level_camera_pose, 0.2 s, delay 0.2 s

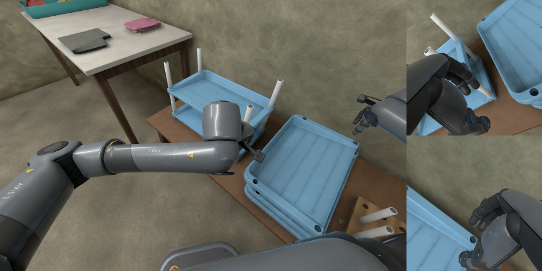R 595 455 426, -1 100 -1, 65 1 76, 45, tips 16 16 123, 26 78 124, 6 78 125, -13 41 66. L 110 416 292, -1 100 0, -61 -1 -79, 47, tips 17 -15 123, 26 -78 124, 6 -79 124, -15 -78 121. Base. Head -10 50. Camera 1226, 0 77 64, 100 0 0
R649614356499600499565501576045t500500500i500500500m500500500r500500500 L527604323499600500439499421047t500500500i500500500m500500500r500500500 B500500500 E500500

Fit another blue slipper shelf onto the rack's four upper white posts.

R645626377499600500568501574045r500500499 L542623319499600500433499425047m500499500r500499500
